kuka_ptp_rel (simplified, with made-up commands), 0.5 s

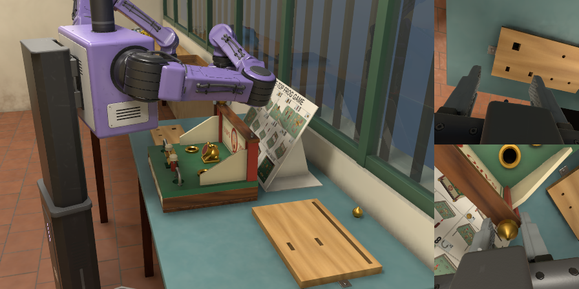R joints 79 14 105 95 -53 -130 -101, 443 29 218, 0 0 -100, -73 68 0, 38. L joints 165 49 -6 123 -47 -60 31, 401 370 171, 0 0 -100, -20 -98 0, 69. Torso joints 787. Base. Camera -299 -1202 653, 47 80 -38, 86 -50 0

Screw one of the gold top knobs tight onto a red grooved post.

R: PTP_REL {A1 7.48, A2 1.33, A3 -7.85, A4 0.08, A5 0.02, A6 10.82, A7 38.96}
R: GRIP(23.8)
L: PTP_REL {A1 -0.18, A2 0.03, A3 0.08, A4 -0.10, A5 -0.03, A6 0.03, A7 -0.03}
